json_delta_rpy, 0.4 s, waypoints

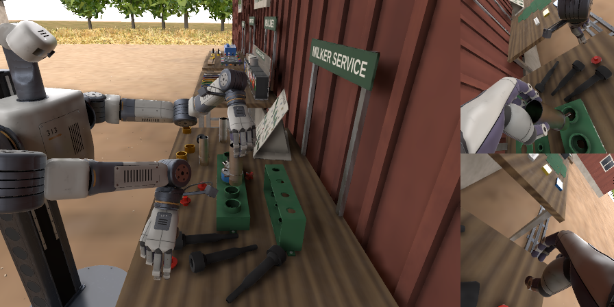R 540 -217 100, -11 -2 -99, 19 -98 0, 36, tips 15 21 125, 24 72 126, 6 72 125, -10 40 66, -22 39 59. L 635 130 262, 0 1 -100, -45 89 1, 36, tips 15 -22 124, 21 -73 125, 4 -74 125, -12 -68 122, -28 -69 109. Base. Camera 797 -680 641, -20 88 -43, 97 22 1

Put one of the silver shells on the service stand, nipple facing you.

{"right": {"position": {"x": -0.3, "y": 0.0, "z": -0.8}, "grip": 0.39, "thumb": {"thumb_x": 0.2, "thumb_y": 0.0, "thumb_z": -0.8}, "index": {"index_x": 0.1, "index_y": -0.3, "index_z": -0.9}, "middle": {"middle_x": 0.0, "middle_y": -0.1, "middle_z": 0.0}, "ring": {"ring_x": 0.0, "ring_y": 0.0, "ring_z": 0.2}, "little": {"little_x": 0.2, "little_y": 0.0, "little_z": 0.0}}, "left": {"position": {"x": -1.3, "y": -30.6, "z": -44.1}, "rotation": {"roll": 0.1, "pitch": 0.0, "yaw": -11.5}, "grip": 0.23, "thumb": {"thumb_x": 2.2, "thumb_y": -25.7, "thumb_z": -7.4}, "index": {"index_x": -0.8, "index_y": 16.5, "index_z": -3.9}, "middle": {"middle_x": 0.4, "middle_y": 10.4, "middle_z": -3.1}, "ring": {"ring_x": 0.0, "ring_y": 0.1, "ring_z": 0.0}, "little": {"little_x": 0.1, "little_y": 0.2, "little_z": 0.0}}, "base": {"forward": 0.1, "left": -0.3, "turn_left": 0.0}}
